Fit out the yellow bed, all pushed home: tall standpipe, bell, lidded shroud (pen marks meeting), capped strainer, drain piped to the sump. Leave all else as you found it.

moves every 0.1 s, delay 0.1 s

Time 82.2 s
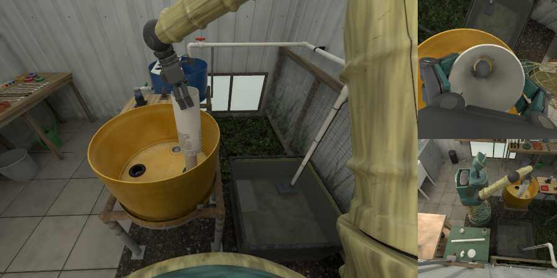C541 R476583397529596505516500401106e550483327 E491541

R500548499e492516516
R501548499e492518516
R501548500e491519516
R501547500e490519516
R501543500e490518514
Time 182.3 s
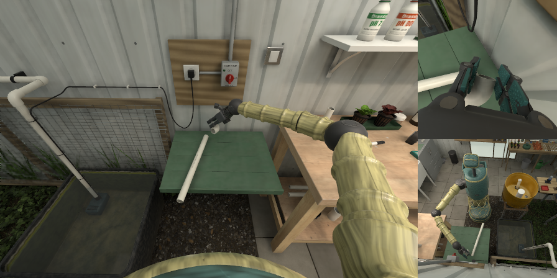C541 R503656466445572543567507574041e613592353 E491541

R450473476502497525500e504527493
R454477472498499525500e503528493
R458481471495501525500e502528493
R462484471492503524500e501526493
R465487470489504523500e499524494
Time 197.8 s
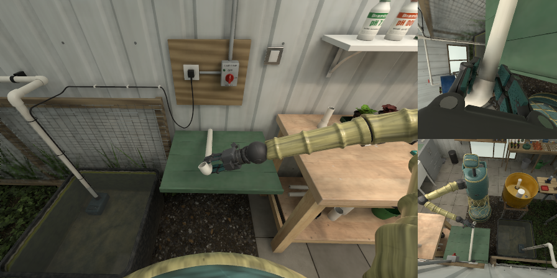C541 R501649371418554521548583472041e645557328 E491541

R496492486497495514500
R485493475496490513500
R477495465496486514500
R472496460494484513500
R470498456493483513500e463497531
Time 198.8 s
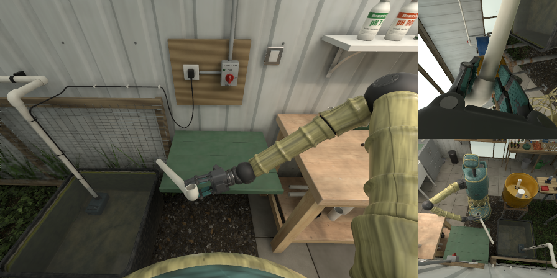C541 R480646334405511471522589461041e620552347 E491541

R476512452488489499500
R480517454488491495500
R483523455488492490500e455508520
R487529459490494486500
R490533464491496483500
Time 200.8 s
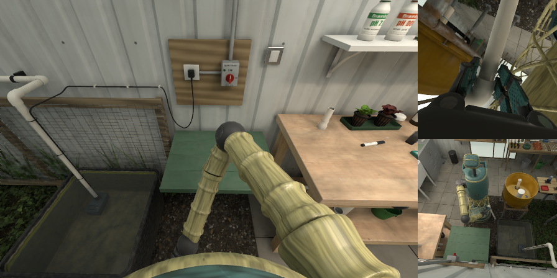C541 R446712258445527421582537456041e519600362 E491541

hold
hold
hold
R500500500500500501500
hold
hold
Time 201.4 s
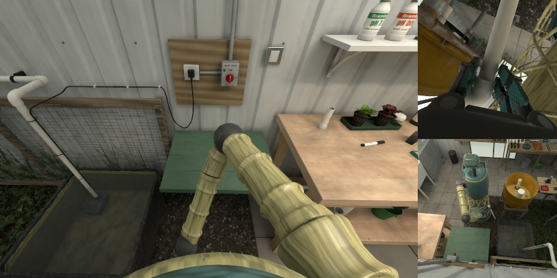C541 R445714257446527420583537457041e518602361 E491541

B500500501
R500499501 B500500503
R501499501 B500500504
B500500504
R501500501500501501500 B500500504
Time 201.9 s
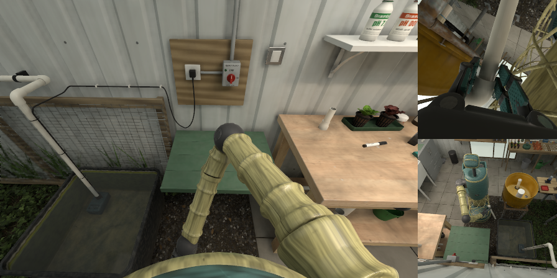C541 R445714257446527420582537457041e518601361 E491541

R501500502 B500500505
R501499502500501500500 B500500507
R501499502500501500500 B500500507
R502500502500501500500 B500500507
R503500502500502501500 B500500508
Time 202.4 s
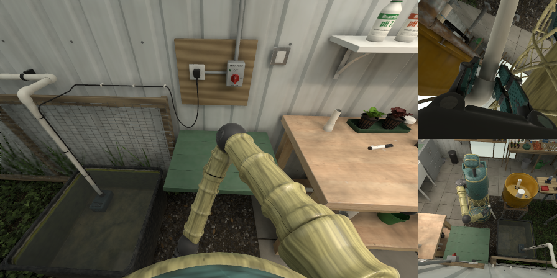C541 R445714258445527421582537456041e520602362 E491541

R503499502 B500500510
R502499503500502500500 B500500510
R502499504 B500500511
R504500504500502500500 B500500511
R504500504500502501500 B500500512
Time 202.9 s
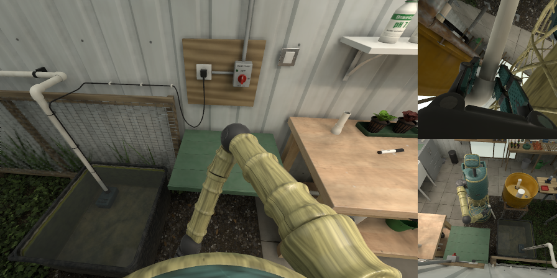C541 R447714260442527423580537453041e525603363 E491541

R504499504500502501500 B500500513
R503499504500502500500 B500500513
R504500505500503500500 B500500514
R505500505500503501500 B500500515
R505500505500503501500 B500500515
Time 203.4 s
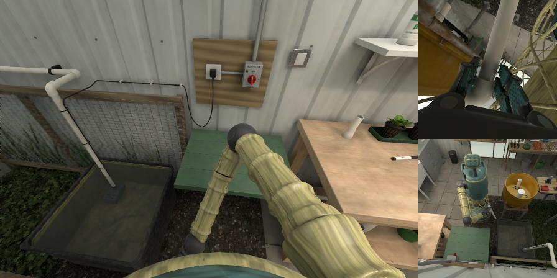C541 R449714262439527426578537450041e531604364 E491541

R505500505500503500500 B500500516
R505499504500503500500e510501501 B500500516
R505499505500503500500e511501501 B500500517
R506499505500503501500 B500500518
R506499505500503501500 B500500518
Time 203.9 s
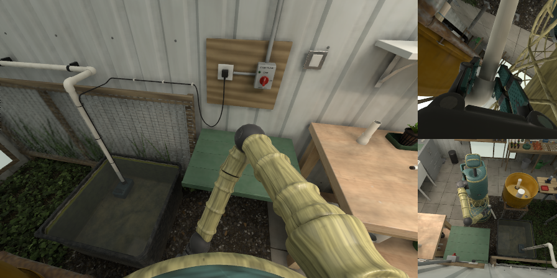C541 R452714265435527429575537445041e538605365 E491541

R506500506500503500500 B500500518
R507500506500504500500 B500500519
R507500506500504501500 B500500520
R507499506500504501500 B500500521
R507499506500504500500 B500500521
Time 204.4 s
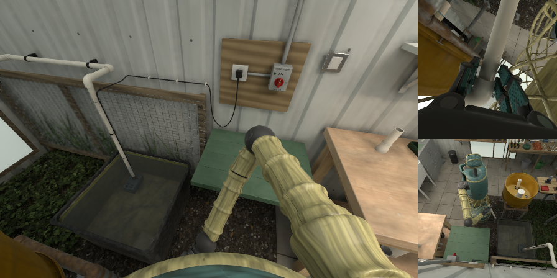C541 R456714268430527434571537440041e549607365 E491541

R508499505500504500500 B500500521
R508500506500504501500 B500500521
R508500506500504501500 B500500522
R509500506500504500500 B500500522
R509499506500504500500 B500500523
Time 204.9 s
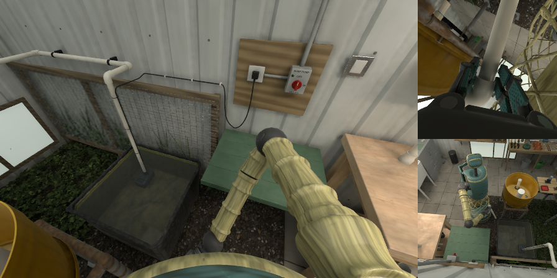C541 R460714271425527440566537434041e560609364 E491541

R509499506500504500500 B500500523
R509499505500505501500 B500500523
R510500505500505501500 B500500523
R510500506500505500500e520501497 B500500524
R510500506500504500500e519500497 B500500525
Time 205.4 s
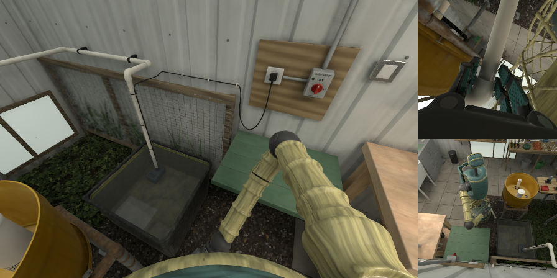C541 R465714275420527447560537429041e573611362 E491541

R510500505501504500500e522503495 B500500524
R510499505500505501500e524506493 B500500524
R511499505500505501500e525506492 B500500525
R511500505500505500500e525503493 B500500525
R510500505500505500500 B500500525
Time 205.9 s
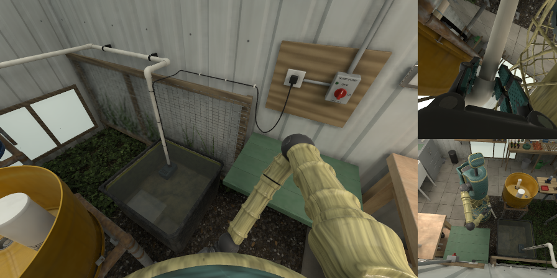C541 R471714277416527453554537424041e583613360 E491541

R511499504500505501500 B500500525
R511499504500505501500 B500500525
R511499504501505500500 B500500525
R511500504501505500500 B500500525
R512500504500505501500 B500500526
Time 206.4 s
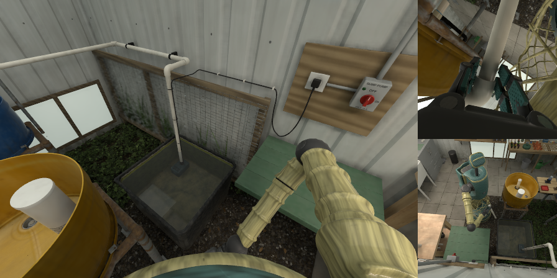C541 R478714280411527462546537419041e598615354 E491541

R512499504500505501500 B500500525
R512499503500505500500 B500500525
R512500502500505500500 B500500525
R512500502500505500500 B500500525
R512499503500505500500 B500500525
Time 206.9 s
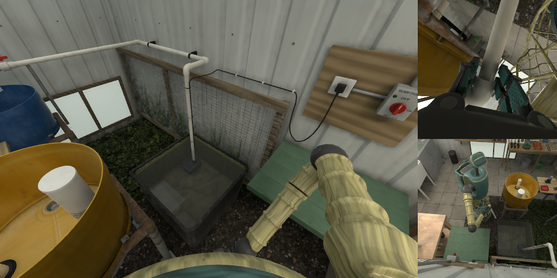C541 R484714282408527471538537415041e610616348 E491541

R512499503501505501500 B500500525
R511500502501505501500 B500500525
R511500502500505500500 B500500524
R512499502500505500500e516499490 B500500524
R512499501500505500500e515499490 B500500524
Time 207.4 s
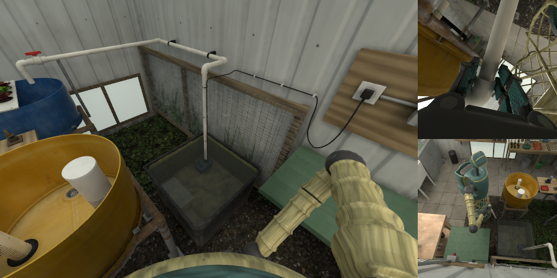C541 R490714283406527479530537412041e620618342 E491541

R511500501500505501500e516501489 B500500524
R511500501500505501500 B500500523
R512500501501504500500 B500500523
R512499500501504500500 B500500523
R511499500500505500500 B500500523
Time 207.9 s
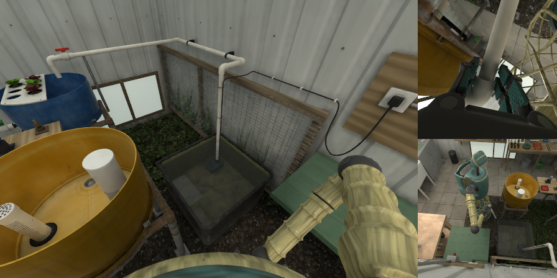C541 R497714284404527488522537410041e630618335 E491541

R510500500500505500500 B500500522
R510500500500504500500 B500500522
R511499499500504501500 B500500521
R511499499500505501500 B500500521
R510500499501505500500 B500500521
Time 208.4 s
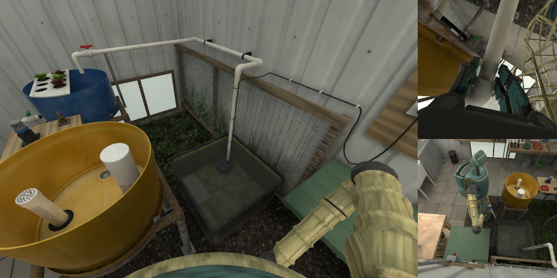C541 R504714284404527497513537408041e638618329 E491541

R510499500501504500500 B500500520
R510499500500504500500 B500500519
R509500499500504500500 B500500519
R509500498501504500500 B500500518
R509500499501504500500 B500500518
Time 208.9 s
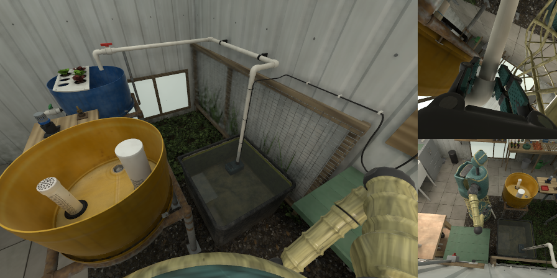C541 R509714284404527505506537407041e644618322 E491541

R509499499500504501500 B500500518
R508499498500503501500 B500500517
R508500498500503500500 B500500516
R508500498500503500500 B500500515
R508499498501503500500 B500500515
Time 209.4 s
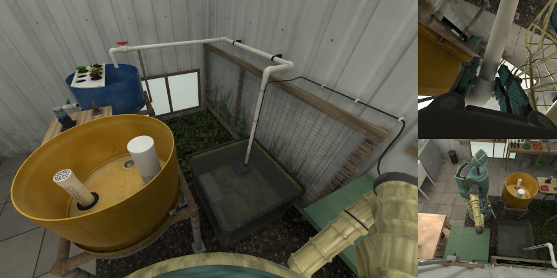C541 R514714283404527511500537407041e649617317 E491541

R507499498501503500500 B500500514
R507500499500503500500 B500500514
R507500498500503500500 B500500513
R506500498501503500500 B500500512
R506499498501503500500 B500500512
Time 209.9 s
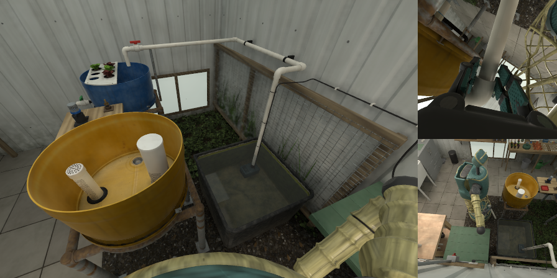C541 R518714282405527516495537407041e652617313 E491541

R505499499500503500500 B500500511
R505499499 B500500510
R505500498500502501500 B500500510
R505500498501502500500 B500500509
R504500498501502500500 B500500508
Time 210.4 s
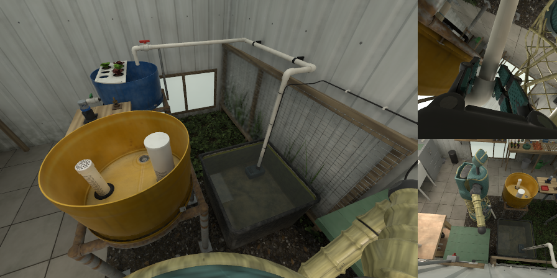C541 R521714281406527521490537408041e654617310 E491541

R504499498500502500500 B500500507
R504499499500502500500 B500500507
R503499499 B500500506
R502500499501501500500 B500500505
R502500499 B500500504
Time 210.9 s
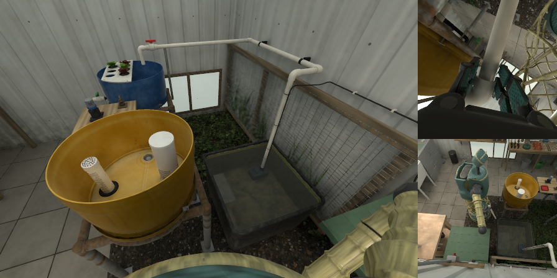C541 R523714280407527524488537408041e656617308 E491541

R503499499500501500500 B500500503
R502499499500501500500 B500500503
R501500499
R501500500501501500500
B500500500
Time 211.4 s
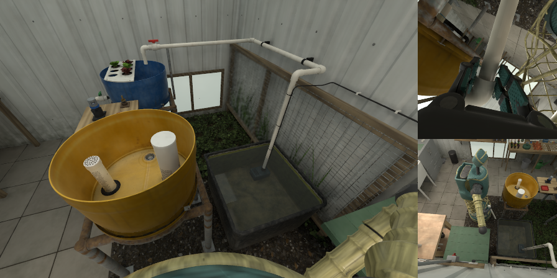C541 R525714280407527525486537408041e657617307 E491541

R501499499
hold
hold
R499500500
R495502498502498500500
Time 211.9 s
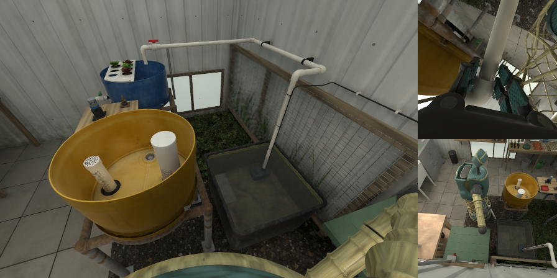C541 R525714280407527526485537408041e657617306 E491541

R490505496503496501500
R481509493506492502500
R472514491509489503500
R463520495512488504500
R458523500515488504500
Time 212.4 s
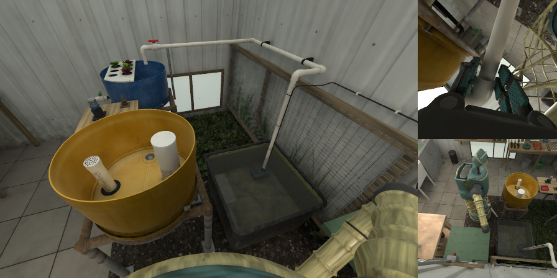C541 R515719277404522516496547412041e649624313 E491541

R458522510518490503500
R462521519519494503500
R467519530520499501500
R470517538521504499500
R473515542521507497500
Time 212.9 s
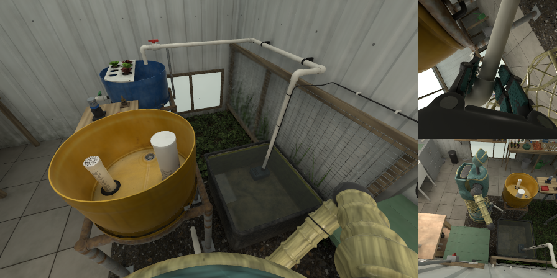C541 R495730285401513509503571430041e628641324 E491541

R475515542520510497500
R474515542519512496500
R473514540518513496500e481525494
R471514538518513496500e476527495
R469515537518514496500
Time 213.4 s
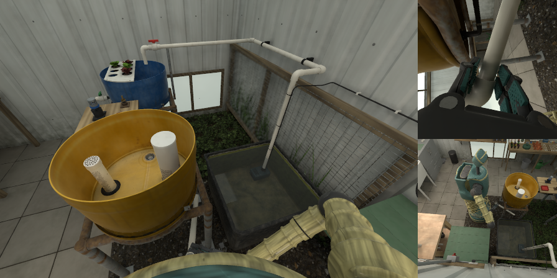C541 R478739309406511533498593463041e619653322 E491541

R468515536517515496500
R467515535516515495500
R468516535516516495500
R471517535515517495500
R477517537513518495500
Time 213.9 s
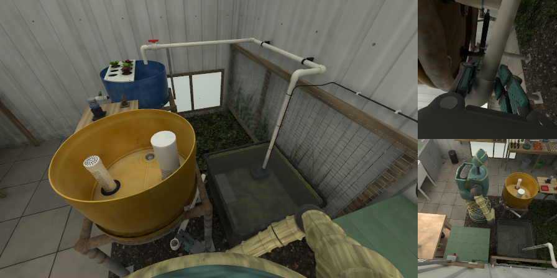C541 R460748329420503560499600493041e601670317 E491541

R483517539511519495500
R490518541509520495500
R497518542508521495500
R504518545506521495500
R510518545504521496500
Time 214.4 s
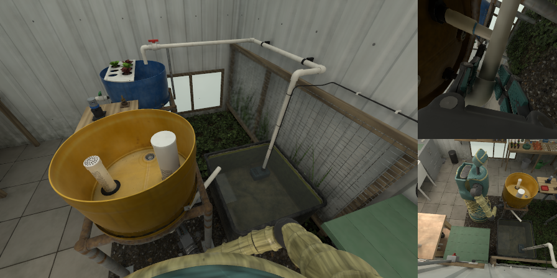C541 R454758351446496584507599510041e580684309 E491541

R514518546503522497500
R516517546503523498500
R516516547502523498500
R515514547501522497500
R511510544501520497500
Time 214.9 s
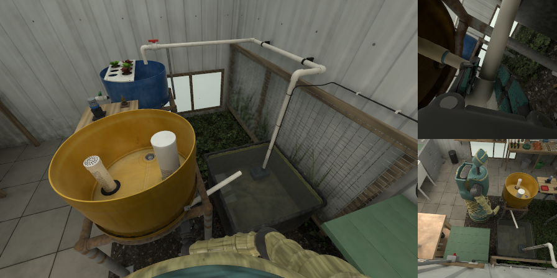C541 R460766374480493598514598510041e560691303 E491541

R506507538500516498500
R503502527500511499500
R501499518500507499500
R501499509
hold
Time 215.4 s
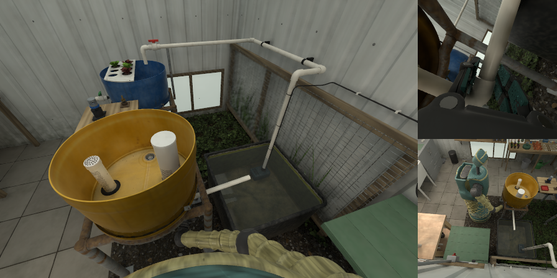C541 R462769392506492600518598507041e540691302 E491541

hold
hold
hold
R500499500500500498500
hold
R500499501
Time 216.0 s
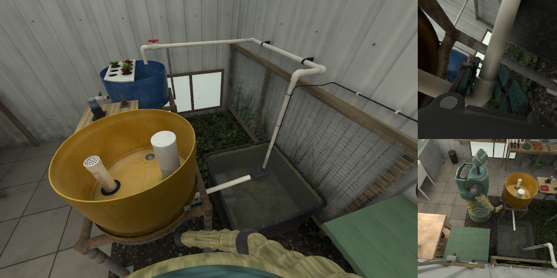C541 R463769392506493600519598506041e540691302 E491541

hold
hold
hold
R500495499501500500500
R500491498
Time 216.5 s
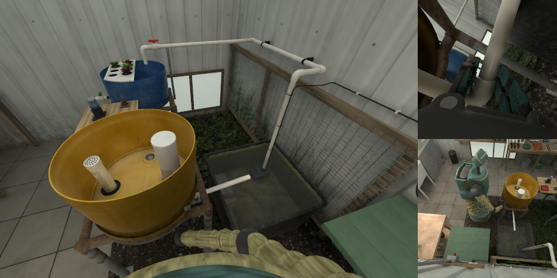C541 R463769392506493600519598506041e540691302 E491541

R500489498500501500500
R499489499
R498492500501500499500
R498496500
R497496499501500501500
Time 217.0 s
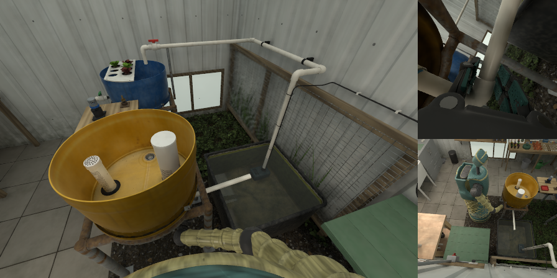C541 R462765391506493600519598506041e545690303 E491541

R496497499500500503500
R497500498498500506500
R497501498497500509500
R498499499498499507500
R499498500499499503500
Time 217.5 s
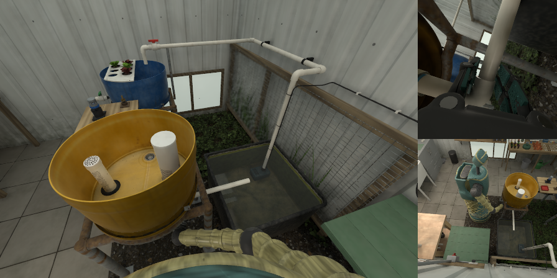C541 R461764391508497600507600503041e545691303 E491541

R499498500
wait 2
R500500500500500500500
R500499500
R499497499500500501500
R499495499499500503510
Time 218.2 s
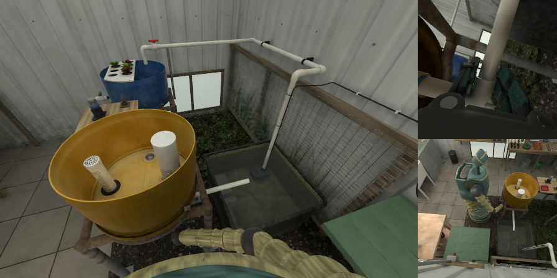C541 R461764391507498600505600502041e546691303 E491541

R498496499498500507508
R498498499498500509510
R497498499497500510500
R497498499497500509514
R496497499497500509500
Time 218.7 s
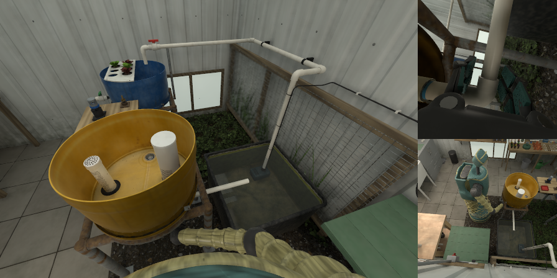C541 R459762391507503600492600498057e549691303 E491541

R495497498497500509507
R495496498498500510500
R495496498498500509500
R497494499
R498493499500499502500
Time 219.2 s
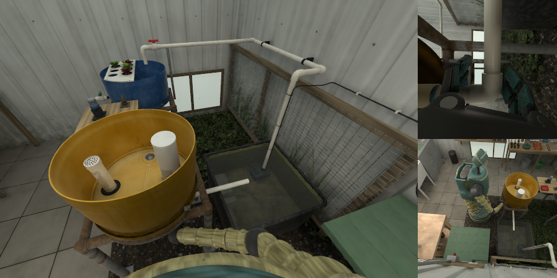C541 R457760390506509599475596493072e551691302 E491541

R500492500500500502500
R499488500501500503500
R499485499
R498482499502500503500
R498482498
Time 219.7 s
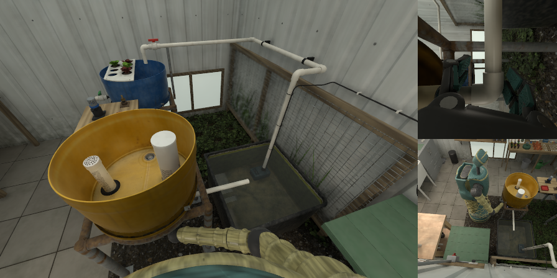C542 R457758389506510599473596492075e553691302 E491541

R498484498
R498490498502499503500
R498497498501499502500
R499500499
R499502499501500502510
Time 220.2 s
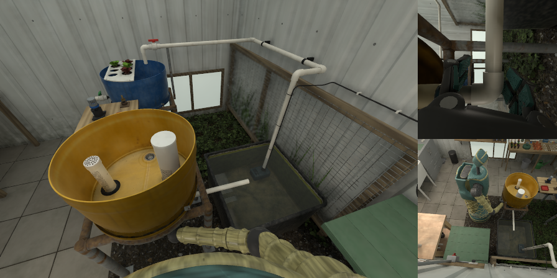C541 R457759390506510599475596492074e552691302 E491541

R501503500
R503504500
hold
hold
R500500500
